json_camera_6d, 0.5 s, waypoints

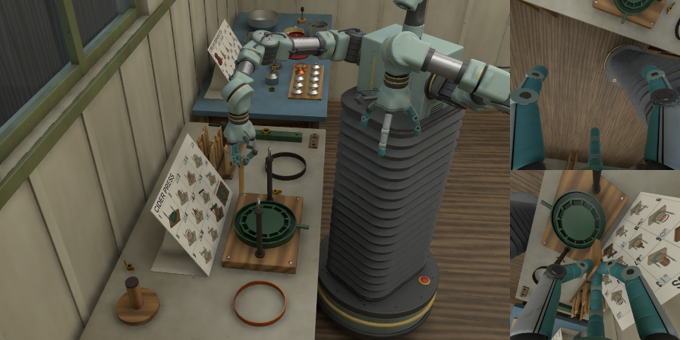R -44 -28 1548, 3 80 59, -99 -6 13, 2, tips 0 -11 146, 5 6 144, -5 6 144. L 351 -94 1311, 3 80 60, -62 -46 64, 142, tips 0 82 147, 71 -41 147, -71 -41 147. Base. Camera 1926, -2 -80 -60
{"right": {"position": [-0.044, -0.028, 1.548], "rotation": [-0.140, 0.592, -0.794, -0.990, -0.063, 0.128], "gripper": 0.002, "thumb": [0.000, -0.011, 0.146], "index": [0.005, 0.006, 0.144], "middle": [-0.005, 0.006, 0.144]}, "left": {"position": [0.351, -0.094, 1.311], "rotation": [-0.788, 0.384, -0.482, -0.616, -0.459, 0.641], "gripper": 0.142, "thumb": [0.000, 0.082, 0.147], "index": [0.071, -0.041, 0.147], "middle": [-0.071, -0.041, 0.147]}, "base": [0.000, 0.000, 0.000]}

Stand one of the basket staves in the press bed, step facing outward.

{"right": {"position": [-0.042, 0.036, 1.595], "rotation": [-0.132, 0.588, -0.798, -0.990, -0.043, 0.132], "gripper": 0.021, "thumb": [0.000, 0.014, 0.130], "index": [-0.018, -0.011, 0.124], "middle": [0.018, -0.011, 0.122]}, "left": {"position": [0.351, -0.094, 1.311], "rotation": [-0.788, 0.383, -0.483, -0.616, -0.458, 0.641], "gripper": 0.142, "thumb": [0.000, 0.082, 0.147], "index": [0.071, -0.041, 0.147], "middle": [-0.071, -0.041, 0.147]}, "base": [0.000, 0.000, 0.000]}
